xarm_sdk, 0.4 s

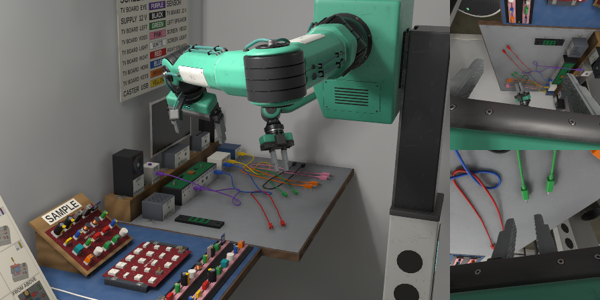R 363 -371 93, -33 38 -87, -76 -66 0, 26. L 377 307 389, 3 -51 -86, 99 -11 9, 110. Base. Camera -227 1705 803, 34 -89 -29, -93 -36 1
right.set_servo_cartesian([362.5, -371.2, 92.7, 179.8, 29.9, -49.2])
right.set_gripper_position(198)
left.set_servo_cartesian([377.0, 306.6, 389.4, 173.9, 30.1, 80.9])
left.set_gripper_position(850)
base.move(0.0, 0.0, 0.0)

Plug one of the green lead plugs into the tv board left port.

right.set_servo_cartesian([347.1, -365.8, 64.8, 179.7, 30.1, -43.7])
left.set_servo_cartesian([376.8, 306.5, 389.5, 173.9, 30.1, 80.9])
